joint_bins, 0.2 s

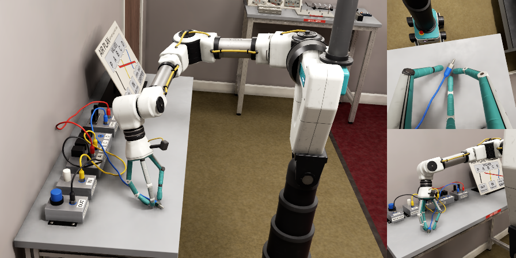R joints 85 16 -99 98 101 -72 26, 456 108 16, -28 19 -94, 60 80 -2, 25, tips 0 -31 199, 10 6 200, -14 5 200. Torso joints 385. Base. Camera 284 1252 894, 5 -88 -47, -99 -9 7

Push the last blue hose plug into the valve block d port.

128 128 128 127 128 128 128 42 128 128 128 128 128 128 134 128 127 128 128 128 128
